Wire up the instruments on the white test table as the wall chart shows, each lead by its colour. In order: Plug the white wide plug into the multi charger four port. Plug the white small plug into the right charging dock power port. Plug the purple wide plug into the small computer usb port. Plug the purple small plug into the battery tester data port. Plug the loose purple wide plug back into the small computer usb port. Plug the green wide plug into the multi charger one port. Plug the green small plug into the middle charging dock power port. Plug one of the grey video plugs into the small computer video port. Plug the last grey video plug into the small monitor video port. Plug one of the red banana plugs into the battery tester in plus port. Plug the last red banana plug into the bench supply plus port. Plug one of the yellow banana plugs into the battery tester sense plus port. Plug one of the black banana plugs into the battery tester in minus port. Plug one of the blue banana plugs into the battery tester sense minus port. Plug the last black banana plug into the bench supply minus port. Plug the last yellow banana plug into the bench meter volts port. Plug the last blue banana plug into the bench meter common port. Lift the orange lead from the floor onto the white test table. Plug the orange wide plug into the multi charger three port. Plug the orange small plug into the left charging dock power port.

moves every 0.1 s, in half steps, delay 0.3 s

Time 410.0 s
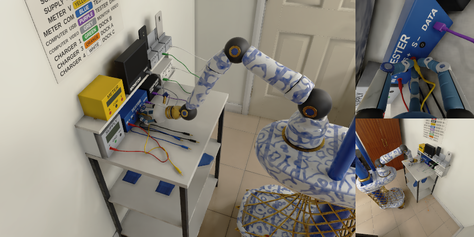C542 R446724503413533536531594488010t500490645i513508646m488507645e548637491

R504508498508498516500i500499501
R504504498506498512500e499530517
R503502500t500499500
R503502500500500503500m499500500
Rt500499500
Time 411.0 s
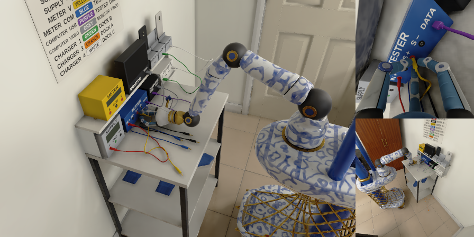C542 R447725503409521537519598492013t500486646i513507647m487507646e548645494

R502500501t500499500m505497500
Rt500504499i495497498m504498498
Rt500508497i491494495m507496495
Rt500509495i488493493m509495493
R497500500t500514492i482490488m516491488
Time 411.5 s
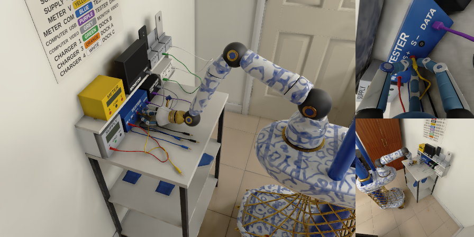C542 R447725503409521536519598493008t500486647i511506647m492505648e548644495

R494500501t500519489i477486483m522488483
R492500504i477486483
R491500505t500519489i476485481m522487483
R488500506t500521487i473483478m525485480
R486500504t500523486i471481475m527484477
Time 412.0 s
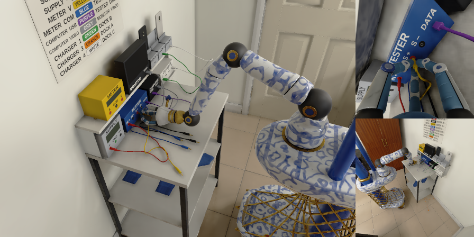C542 R447725503409520536519598493004t500490646i509506646m493504646e548645495

R485502506t500524485i470481474m529483475
R484502508
Rt500523485
hold
hold
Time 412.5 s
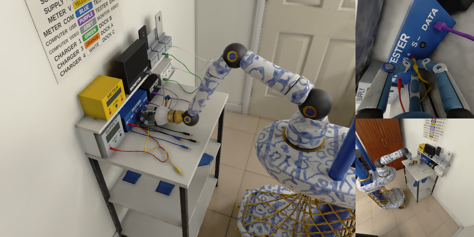C542 R446724504409520536519598493003t500490645i508507646m493505645e548645494

R495500503t500519489i475483480m524486482
R496500502t500508496i489493494m510494494
R499500502t500499500i500500501m500500501
R500500500t500499500i501500500m499500500
R501500498t500499499i501501499m499501499
R505498497t500498500i501501499m499501499
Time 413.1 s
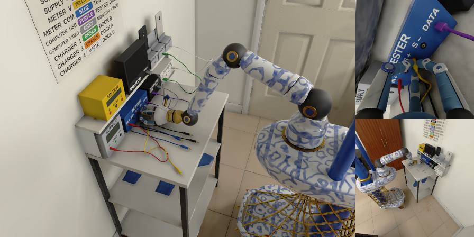C542 R445724504409520536519598493004t500490645i508507646m492505646e547645494

R512498494t500495499i505502499m495503499
R519496492t500492500i508503499m492504500
R527494491t500494501i507502500
R533492488501500498500i504501501m496502501
R530490488509498489500m498501501
